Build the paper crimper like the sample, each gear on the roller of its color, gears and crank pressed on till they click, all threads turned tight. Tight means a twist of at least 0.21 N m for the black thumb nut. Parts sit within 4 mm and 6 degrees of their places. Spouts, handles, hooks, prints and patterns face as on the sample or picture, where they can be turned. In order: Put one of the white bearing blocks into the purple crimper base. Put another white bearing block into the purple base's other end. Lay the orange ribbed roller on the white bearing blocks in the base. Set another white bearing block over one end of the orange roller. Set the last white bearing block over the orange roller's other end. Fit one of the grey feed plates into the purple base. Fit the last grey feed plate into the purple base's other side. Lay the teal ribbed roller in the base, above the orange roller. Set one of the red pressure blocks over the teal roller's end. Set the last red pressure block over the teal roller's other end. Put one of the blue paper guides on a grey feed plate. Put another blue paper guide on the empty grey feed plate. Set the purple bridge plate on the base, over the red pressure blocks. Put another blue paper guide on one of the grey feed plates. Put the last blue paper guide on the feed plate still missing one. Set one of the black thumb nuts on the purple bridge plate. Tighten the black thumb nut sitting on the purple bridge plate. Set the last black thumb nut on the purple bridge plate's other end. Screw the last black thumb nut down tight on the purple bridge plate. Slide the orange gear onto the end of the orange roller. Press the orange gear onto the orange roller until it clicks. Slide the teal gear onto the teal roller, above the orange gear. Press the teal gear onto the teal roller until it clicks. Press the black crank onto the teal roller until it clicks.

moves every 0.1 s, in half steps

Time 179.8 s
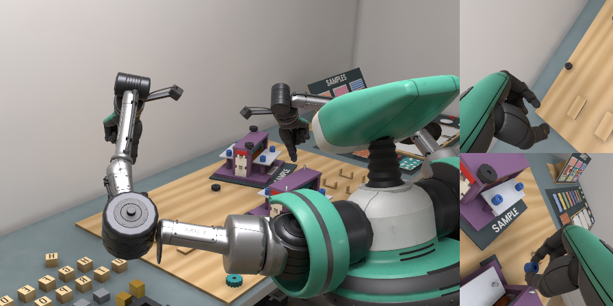C521 R547649630525597495523499597004t515534624i516561625m506545563r490542556l478541551e613611601 L443627569500600500540501408015t515474624i515432626m507456574r490460566l478461560e458623474

R477526460500520500500e465464477
R490552480500512500500e481484488
R497554495498504500500e492486491
R500536500e494486493
R502518498e495494497
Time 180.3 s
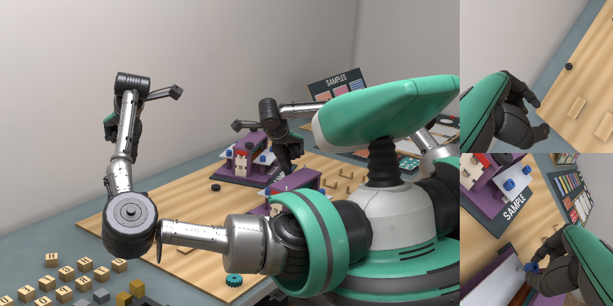C521 R544658625525597492534499594004t515534624i516561625m506545563r490542556l478541551e608605597 L443627569500600501540501408015t515474624i515432626m507456574r490460566l478461560e458623475

hold
hold
hold
hold
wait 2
Rt504514495r500501499
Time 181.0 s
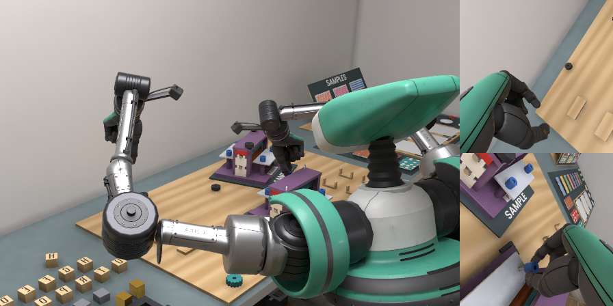C521 R543659625525597492533499594004t515534624i516561625m506545563r490542556l478541551e608605597 L443627569500600501540501408015t515474624i515432626m507456574r490460566l478461560e458623475

R502500500
hold
Rt502513496
hold
R500502498502500498500
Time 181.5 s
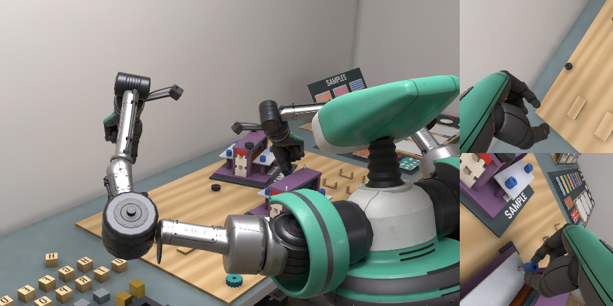C521 R544659625525597492533499594004t517534624i516561625m506545563r490543556l478541551e608605597 L443627569500600501540501408015t515474624i515432626m507456574r490460566l478461560e458623475

R498506498504500497500e493492493
R498508498e492488491
R498508498e490488492
R500510498500500498500
R500510500
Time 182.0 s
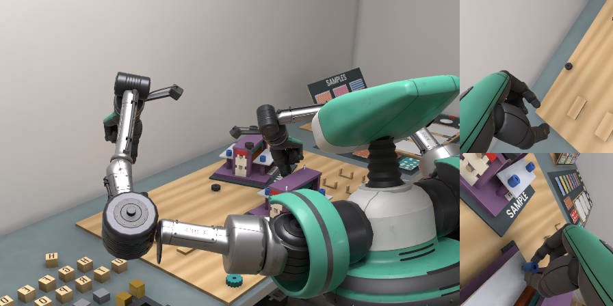C521 R543661625527596493533497594004t517534624i516561625m506545563r490543556l478541551e606603596 L443627569500600501540501408015t515474624i515432626m507456574r490460566l478461560e458623475

R500510500
R500510500t501512496i502488496
R502510500t500505498i500494498
R502508500t500499500i500501500
R500504500
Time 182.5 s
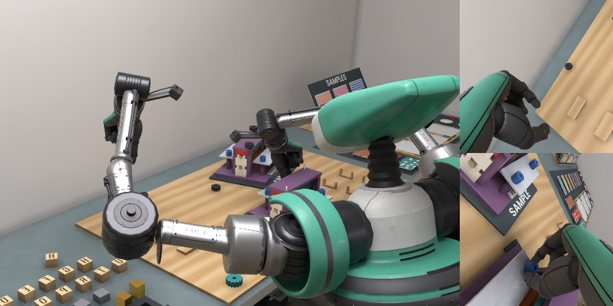C521 R543664625527596493533497594006t516532624i515562626m507545563r490543556l478541551e606604596 L443627569500600500540501408015t515474624i515432626m507456574r490460566l478461560e458623475

R500502500t501499500i500502500
Rt501498500i500502500
Rt501496500i500504500
Rt500493500i500505500m500498503r500498504l500499504
Rt499492500m500499503r500499504l500499503
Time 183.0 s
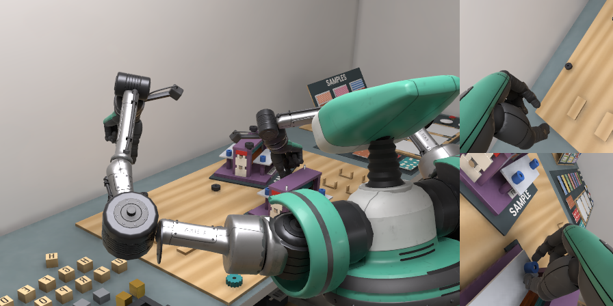C521 R543664625527596493533497594012t516528624i516567626m507544565r490542558l478541553e606604596 L443627569500600500540501408015t515474624i515432626m507456574r490460566l478461560e458623475

Rt499493501m500498508r500498507l501498506
R500488498t499495501m500499507l500500503
R500472498t499496500i499501500m500500503r500500504l500500503
R500448500t500494500i499506500m500500502r500500502l500500502e503466483
R502426502t500496500m500500502r500500502e503450473
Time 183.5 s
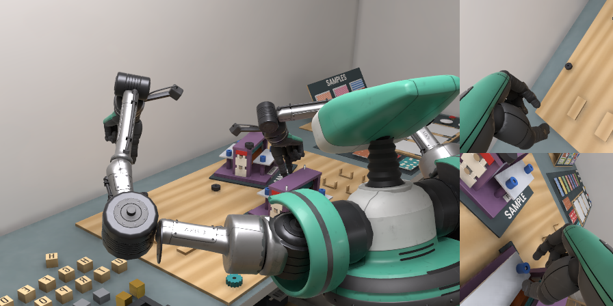C521 R543657625527596493533497594023t515519624i515572626m507543571r490541564l478540558e606602595 L443627569500600500540501408015t515474624i515432626m507456574r490460566l478461560e458623475

R491426504500494502500t500498500e497460476
R473446508499484504500m500501502r500500502l501500501e491482486
R452480514498474509500
R439510519498468511500
R431528520499464513500l500499501
